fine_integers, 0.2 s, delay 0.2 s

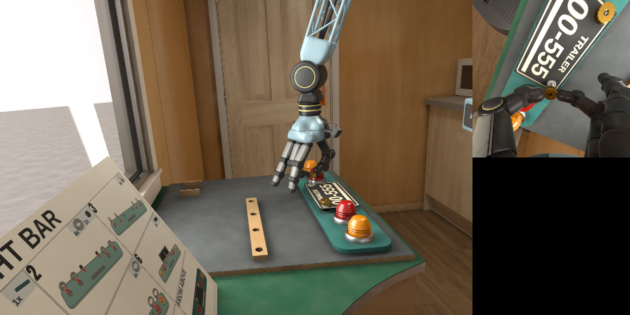R 564 -71 69, 1 0 -100, 73 69 0, 19, tips 0 -24 158, 30 95 176, 0 19 160, -30 106 172. Base. Camera 550 847 381, 24 -94 -26, -97 -22 -9
56445,-7118,6944,12411,28771,0,1897,0,-2360,15784,3034,9478,17573,0,1867,16000,-3034,10554,17192,0,0,0

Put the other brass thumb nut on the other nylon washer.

56500,-6818,6554,12410,28768,0,416,0,-2016,15623,3034,9443,17588,0,1289,15798,-3034,10706,17122,6,0,2
